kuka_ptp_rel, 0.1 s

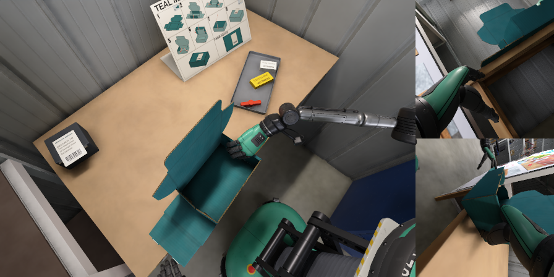R joints 16 43 -35 101 78 -46 -92, 460 -122 820, 53 14 -83, -15 99 7, 4, tips 14 43 123, 21 61 125, 4 61 125, -13 61 121, -28 61 109. L joints -20 10 18 72 142 -59 -136, 357 305 730, 77 -31 -55, -52 19 -83, 96, tips 15 12 123, 21 -102 125, 4 -106 126, -12 -107 122, -28 -104 102. Torso joints 317. Base. Camera 350 154 1504, 29 -32 -90, -75 -66 -1

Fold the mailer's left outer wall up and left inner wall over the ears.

R: GRIP(0.0)
L: PTP_REL {A1 -0.49, A2 -1.40, A3 -0.52, A4 1.75, A5 -0.88, A6 1.26, A7 -0.17}
